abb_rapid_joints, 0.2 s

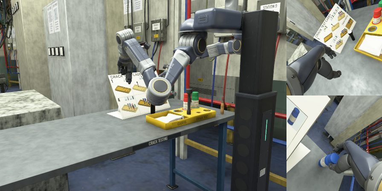R joints 16 84 -106 36 95 -39 8, 738 -155 125, 0 0 -100, 97 24 0, 32, tips 15 23 124, 24 70 125, 5 70 125, -10 40 59, -21 41 54. L joints 97 56 -49 111 86 -104 -28, 333 403 268, 0 0 -100, -87 49 0, 56, tips 15 -12 125, 24 -82 125, 6 -82 125, -10 -40 66, -22 -39 59. Torso joints 634. Base. Camera -662 1014 420, 80 -56 -20, -58 -82 -2
T_ROB_R: MoveAbsJ [16.5,84.2,-105.7,36.1,94.6,-39.1,8.1], vmax, fine, tool0;
T_ROB_R: g_MoveTo 32.5;
T_ROB_R: Set_thumb [15.1,22.7,124.3];
T_ROB_R: Set_index [23.8,70.1,125.3];
T_ROB_R: Set_middle [5.4,70.2,125.3];
T_ROB_R: Set_ring [-9.6,40.0,59.2];
T_ROB_R: Set_little [-21.0,40.6,53.9];
T_ROB_L: MoveAbsJ [97.3,56.3,-48.7,110.9,86.3,-104.2,-28.3], vmax, fine, tool0;
T_ROB_L: g_MoveTo 55.8;
T_ROB_L: Set_thumb [15.1,-11.6,124.6];
T_ROB_L: Set_index [23.8,-82.3,125.5];
T_ROB_L: Set_middle [6.1,-82.4,125.0];
T_ROB_L: Set_ring [-9.8,-39.9,65.9];
T_ROB_L: Set_little [-21.6,-39.4,59.3];
Set_torso [633.9];
Set_base [0.0,0.0,0.0];

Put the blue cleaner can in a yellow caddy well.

T_ROB_R: MoveAbsJ [21.0,88.6,-109.8,47.8,92.4,-37.9,16.9], vmax, fine, tool0;
T_ROB_R: g_MoveTo 17.8;
T_ROB_R: Set_thumb [18.1,55.7,112.3];
T_ROB_R: Set_index [21.8,53.1,120.3];
T_ROB_R: Set_middle [5.4,52.2,118.3];
T_ROB_R: Set_ring [-9.7,40.8,57.6];
T_ROB_R: Set_little [-21.0,40.6,51.9];
T_ROB_L: MoveAbsJ [97.5,56.2,-48.7,111.1,86.3,-104.3,-28.4], vmax, fine, tool0;
T_ROB_L: Set_thumb [15.2,-11.6,124.6];
T_ROB_L: Set_index [23.8,-82.5,125.5];
T_ROB_L: Set_ring [-9.8,-39.8,65.8];
T_ROB_L: Set_little [-21.6,-39.7,59.3];
